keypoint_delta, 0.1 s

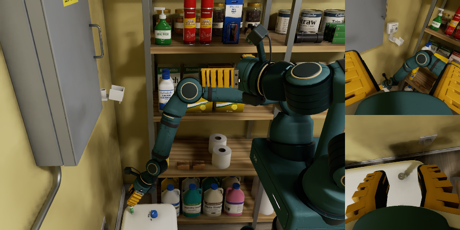R -176 852 861, -57 82 -2, -3 0 100, 44. L 108 187 572, -59 8 81, 80 -7 59, 87. Camera 1546, 0 47 88, 100 0 0

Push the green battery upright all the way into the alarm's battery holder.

R499504499500500505500500496 L500500500504500503497500497
